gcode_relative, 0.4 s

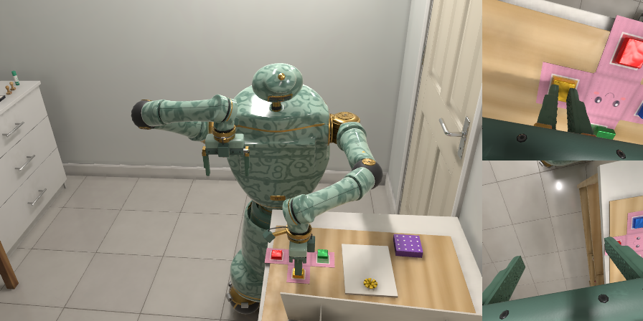R 453 -143 236, 0 0 -100, 0 100 0, 110. L 654 74 34, 1 1 -100, -100 6 -1, 13. Base. Camera 1632 53 1005, -85 -11 -52, -9 99 -5

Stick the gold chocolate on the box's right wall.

T2 G91 G1 X-0.5 Y-0.4 Z-5.9
